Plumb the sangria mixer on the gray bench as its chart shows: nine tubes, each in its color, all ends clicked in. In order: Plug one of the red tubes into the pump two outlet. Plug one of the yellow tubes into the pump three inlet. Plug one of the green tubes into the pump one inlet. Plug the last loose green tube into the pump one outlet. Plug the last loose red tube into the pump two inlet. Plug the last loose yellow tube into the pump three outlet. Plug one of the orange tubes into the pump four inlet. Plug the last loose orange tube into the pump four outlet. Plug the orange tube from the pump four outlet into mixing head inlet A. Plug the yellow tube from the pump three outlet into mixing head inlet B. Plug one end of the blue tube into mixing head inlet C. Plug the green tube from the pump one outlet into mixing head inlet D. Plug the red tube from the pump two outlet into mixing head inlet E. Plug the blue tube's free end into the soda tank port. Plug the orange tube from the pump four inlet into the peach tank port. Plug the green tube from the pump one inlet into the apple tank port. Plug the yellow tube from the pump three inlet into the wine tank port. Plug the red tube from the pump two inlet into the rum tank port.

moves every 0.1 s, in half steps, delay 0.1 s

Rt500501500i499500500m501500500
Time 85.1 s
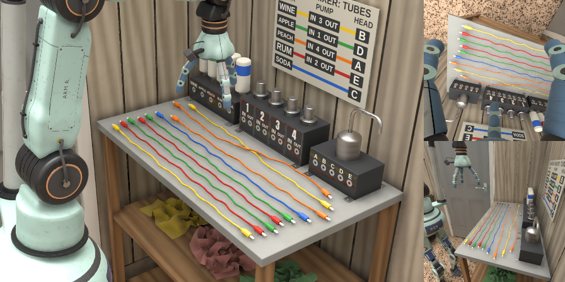C529 R506655594501600500462501593142t500418647i571541647m429541647e437581542

R500498500500508500500t500512500i490494500m510494500
R500496500500520500500
R500496500500530500500t500511499i491495499m509495499
R500494500500536500500t500507499i491495499m509495499
R500492500500538500500t500506500i490495500m510495500
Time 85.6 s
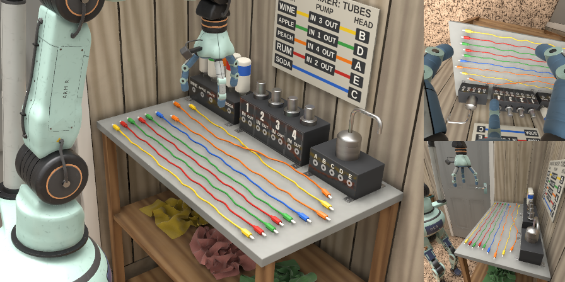C529 R506654594501600499478501598122t500431647i560534647m440534647e437581542

R500492500500538500500t500505500i490494500m510494500
R500494500500538500500t500506500i489494500m511494500
R500494500500538500500t500507500i490494500m510494500
R500496500500528500500t500508500i490494500m510494500
R500498500t500508500i490494500m510494500
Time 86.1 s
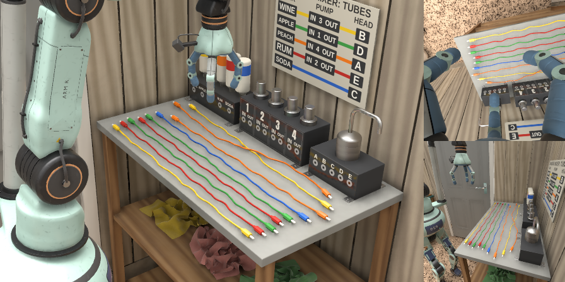C529 R506652594501600499514500599092t500441646i545526647m455526647e436581541

Rt500508500i490494500m510494500
Rt500509500i490494500m510494500
Rt500510500i490494500m510494500
Rt500512500i490494500m510494500
Rt500512500i489494500m511494500
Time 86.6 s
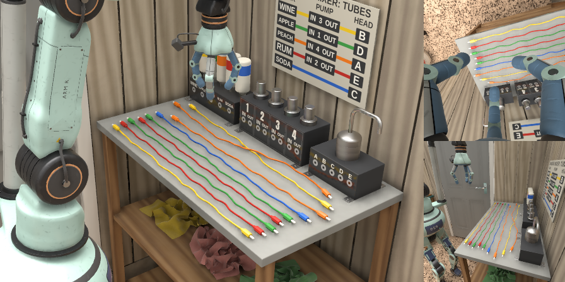C529 R506652594501600499516500599061t500455647i530518647m470518647e436581541

Rt500512500i490494500m510494500
Rt500512500i495497500m505497500
Rt500512500i496497500m504497500 B500503502
Rt500507500i498499499m502499499 B501508504
Rt500509496i485491493m515491493 B501513506
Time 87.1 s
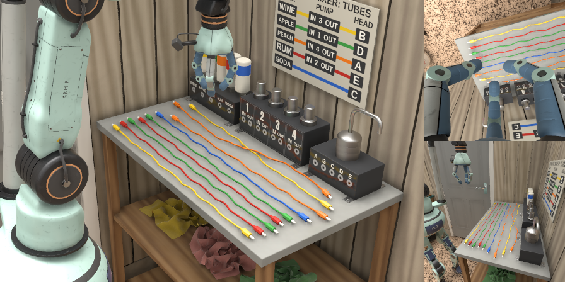C529 R506652594501600500515500599032t500473647i520511647m480511647e436581542

Rt500504500i499500500m501500500 B501518509
Rt500510496i488493494m512493494 B502522511
Rt500497502i506504503m494504503 B502525513
Rt500498501 B502528515
Rt500497503 B502532517
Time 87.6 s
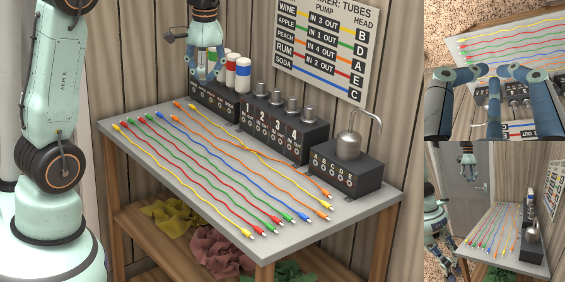C529 R500652607501600499512500599012t500482644i511506643m489506643e433581552

Rt500500501 B503534517
B503536518
B502537519
B502537519
B503537519
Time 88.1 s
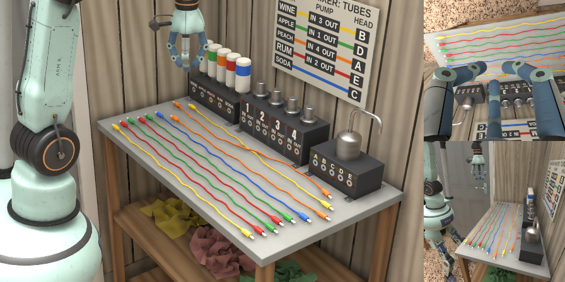C529 R488652632501600499505501600026t500479647i518511646m482511646e426581570

B503535519
B502534518
B502532517
B502530516
B502527514
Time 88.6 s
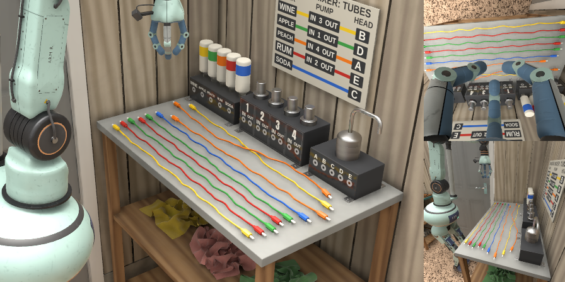C529 R475652654501600499498501600026t500479647i518511646m482511646e417581588

B502523511
B502519509
B501514508
B500509505
B500504502
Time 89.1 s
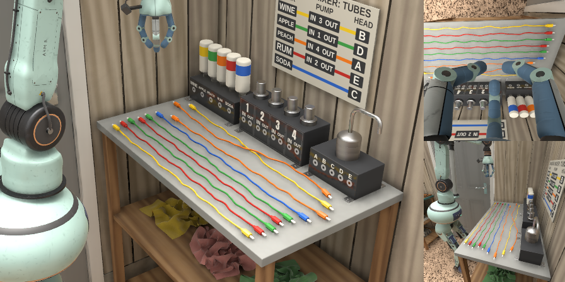C529 R467652666501600499494501600026t500479647i518511646m482511646e411581599

hold
hold
hold
hold
hold
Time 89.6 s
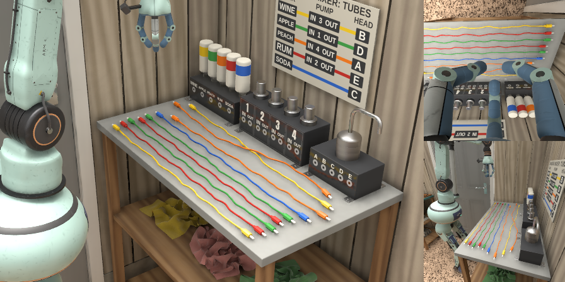C529 R466652666501600500494500600026t500479647i518511646m482511646e410581600

R500504500
R500512500e500510500
R500520500e500524500
R498528499e500536500
R498534499500500500500e500542500
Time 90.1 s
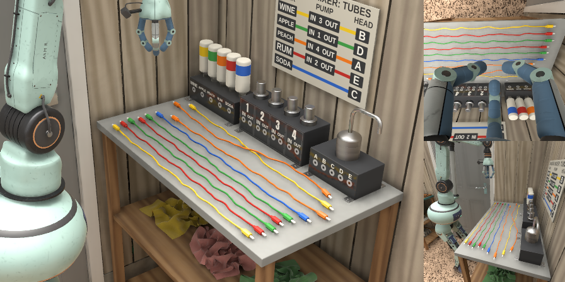C529 R466655667501600499494501600026t500479647i518511646m482511646e410583600

R500540500e500544500
R502546500e500544500
R500548500e500544500
R500542500e500542500
R500538502e500540500
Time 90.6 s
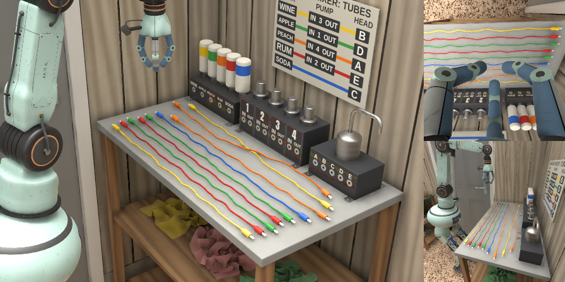C529 R466667666500600499494501600026t500479647i518511646m482511646e410595600

R502540501e500540500
R500542500e500540500
R500538500e500540500
R500540500e502540500
R500544500e502540500
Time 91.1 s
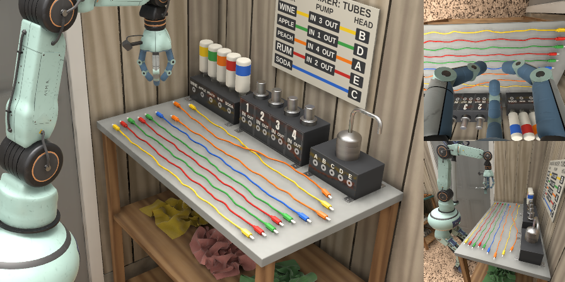C529 R466678666501600499494501600026t500479647i518511646m482511646e411606600

R500542500e502540500
R502542501e502540500
R502542501e502540500
R500540500e502540500
R500542500e502542500
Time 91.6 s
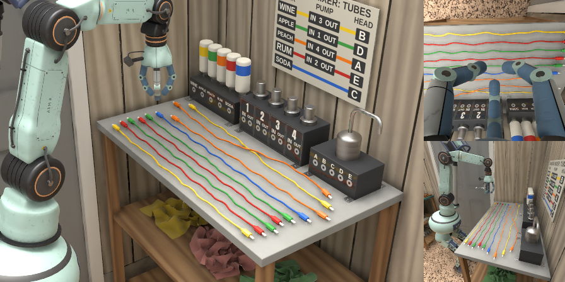C529 R467689667501600499494501600026t500479647i518511646m482511646e411617600

R500544502e504544499
R500542502e504544499
R500542500e503544497
R502540500e503544497
R502540500e503544497
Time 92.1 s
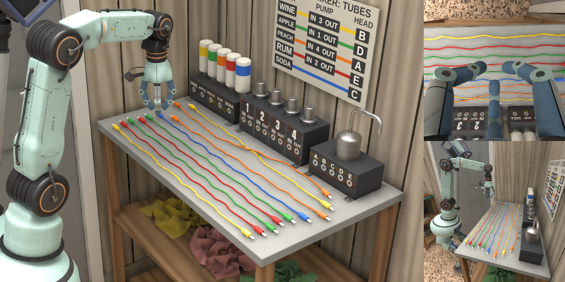C529 R467702667501600499494501600026t500479647i518511646m482511646e412629600

R500540500e503544497
R500540500e503544497
R500540500e503544497
R500538498e503542495
R498534499e501538494
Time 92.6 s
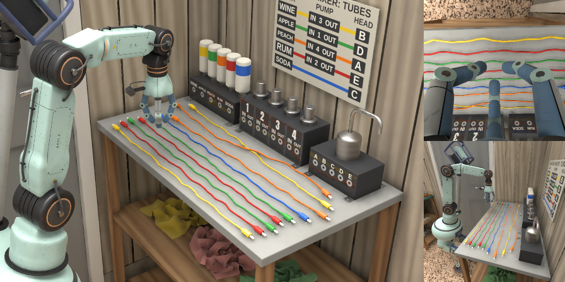C529 R467713667501600499494501600026t500479647i518511646m482511646e413641599

R498528499e501536496
R500520500e501526498
R500512500
hold
hold
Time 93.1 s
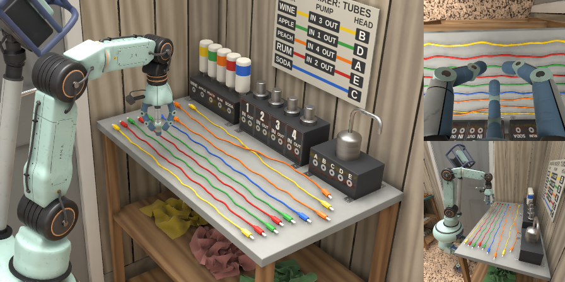C529 R466718667501600499494501600026t500479647i518511646m482511646e413649598

hold
R500500502503504505500
R499500504507510511500
R497500513510514516500
R493498524511516520500
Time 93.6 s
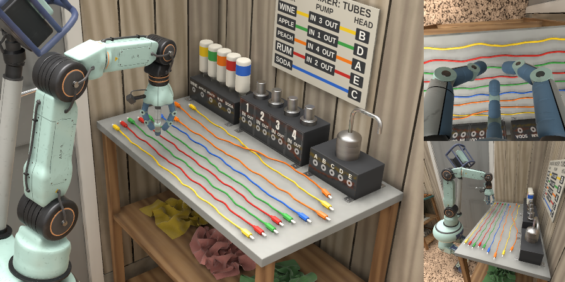C529 R466718667497600502497498600026t500479647i518511646m482511646e413648598

R487498542514518524500
R482496555516518523500
R477494567518520523500
R472490574520520524500
R471486579520520524500
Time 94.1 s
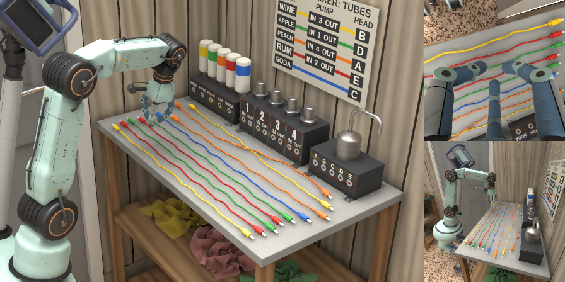C529 R462717680479596517516486598026t500479647i518511646m482511646e418650604

R471484577521520522500
R472484574523520521500
R471482570523520521500
R473488568523520519500
R476496563524520517500
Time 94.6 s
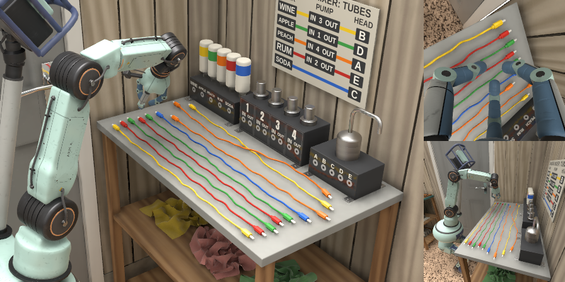C529 R453712703465583542540473588026t500479647i518511646m482511646e421652608

R476510557524520517500
R480522546522518513500
R485530532517514510500
R488532521512510507500
R494522510
